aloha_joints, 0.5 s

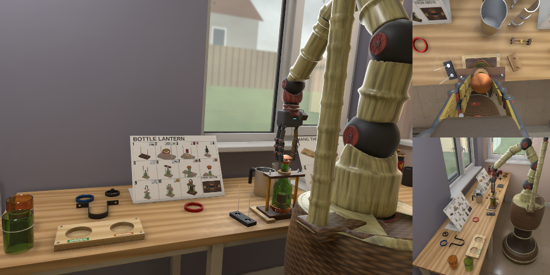R joints 5 -10 34 113 0 43 -7, 437 -36 248, 0 0 -100, 4 -100 0, 53. Torso joints 201. Base. Camera -522 642 486, 93 -33 -16, -32 -94 6
[0.092, -0.175, 0.597, 1.966, 0.001, 0.747, -0.130, 0.40, 0.201, 0.000, 0.000, 0.000]

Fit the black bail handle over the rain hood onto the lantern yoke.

[0.090, -0.175, 0.597, 1.966, -0.002, 0.748, -0.126, 0.52, 0.201, 0.000, 0.000, 0.000]
